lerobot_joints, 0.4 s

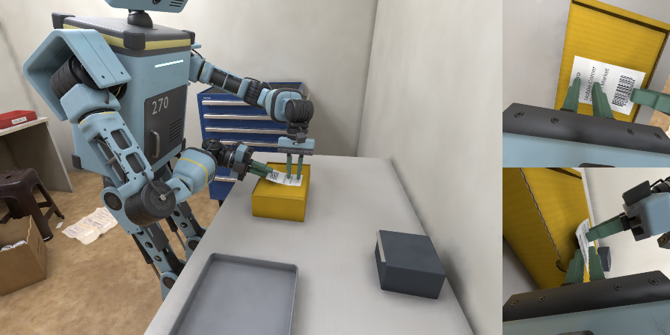R joints 43 16 -81 110 -40 -88 -8, 432 -12 101, 95 0 -30, 30 -1 95, 10. L joints 78 11 -73 72 72 -82 -34, 514 -4 95, -3 -24 -97, -100 1 3, 21. Torso joints 489. Base. Camera 595 -809 518, -24 87 -44, 97 25 -5
{"right_j1.pos": 43.4, "right_j2.pos": 16.2, "right_j3.pos": -81.1, "right_j4.pos": 110.4, "right_j5.pos": -40.3, "right_j6.pos": -87.7, "right_j7.pos": -8.4, "right_grip.pos": 9, "left_j1.pos": 78.4, "left_j2.pos": 11.2, "left_j3.pos": -72.5, "left_j4.pos": 72.5, "left_j5.pos": 71.5, "left_j6.pos": -82.2, "left_j7.pos": -34.3, "left_grip.pos": 19, "t1.pos": 489.3, "forward.pos": 0.0, "left.pos": 0.0, "turn_left.pos": 0.0}

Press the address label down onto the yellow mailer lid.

{"right_j1.pos": 41.5, "right_j2.pos": 16.4, "right_j3.pos": -84.1, "right_j4.pos": 116.2, "right_j5.pos": -43.5, "right_j6.pos": -93.3, "right_j7.pos": -10.1, "right_grip.pos": 9, "left_j1.pos": 77.6, "left_j2.pos": 14.5, "left_j3.pos": -74.2, "left_j4.pos": 81.8, "left_j5.pos": 64.5, "left_j6.pos": -78.8, "left_j7.pos": -28.9, "left_grip.pos": 19, "t1.pos": 488.9, "forward.pos": 0.2, "left.pos": 0.0, "turn_left.pos": 0.0}
